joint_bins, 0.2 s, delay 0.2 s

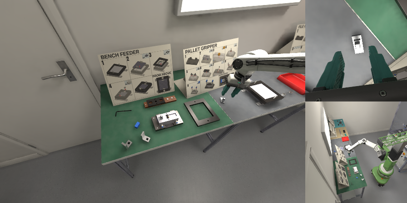R joints 69 92 -122 73 103 -60 37, 787 -431 73, 0 1 -100, 60 80 1, 44. Torso joints 519. Base. Head -22 50. Camera 513 167 575, 59 -23 -77, -37 -93 0

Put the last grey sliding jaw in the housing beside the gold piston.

128 128 128 128 128 128 128 120 128 128 128 128 128 128
